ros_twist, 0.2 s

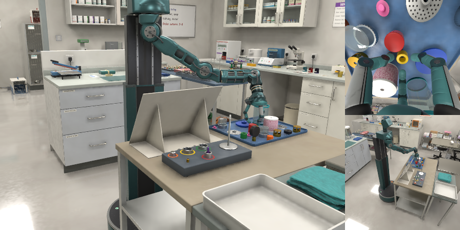R 356 497 54, 0 0 -100, -99 13 0, 44, tips 0 -31 152, 26 15 152, -26 15 153. Base. Camera 1700 -431 508, -91 31 -26, 32 95 1

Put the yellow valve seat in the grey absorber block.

twist: {linear: {x: -0.001, y: -0.001, z: -0.021}, angular: {x: 0.00, y: 0.00, z: 0.00}}
gripper: {position: 0.045}
thumb: {thumb_x: 0.000, thumb_y: 0.000, thumb_z: 0.000}
index: {index_x: 0.000, index_y: 0.000, index_z: 0.000}
middle: {middle_x: 0.000, middle_y: 0.000, middle_z: 0.000}
cmd_vel: {linear: {x: 0.000, y: 0.000}, angular: {z: 0.00}}
